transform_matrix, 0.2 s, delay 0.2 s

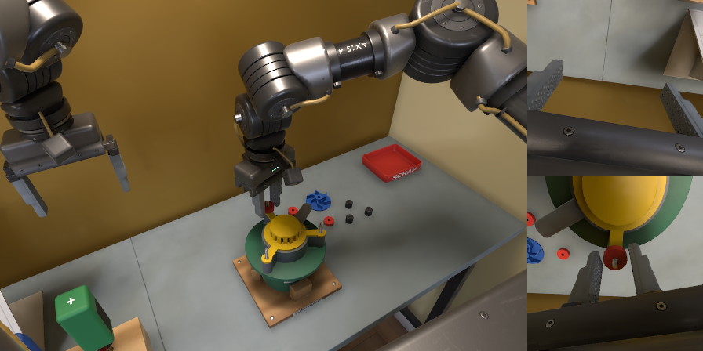R 504 50 957, 0 0 -100, -35 94 0, 31. L 532 343 1087, 0 0 -100, 0 100 0, 110. Camera 70 231 1432, 71 -29 -65, -41 -91 -4
right matrix: -0.936 -0.351 -0.001 0.504 -0.351 0.936 -0.002 0.050 0.001 -0.002 -1.000 0.957; gripper: 0.031
left matrix: -1.000 -0.001 -0.001 0.532 -0.001 1.000 -0.001 0.343 0.001 -0.001 -1.000 1.087; gripper: 0.110

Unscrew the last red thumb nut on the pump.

right matrix: -0.541 -0.841 0.000 0.504 -0.841 0.541 -0.003 0.050 0.003 -0.002 -1.000 0.958; gripper: 0.000
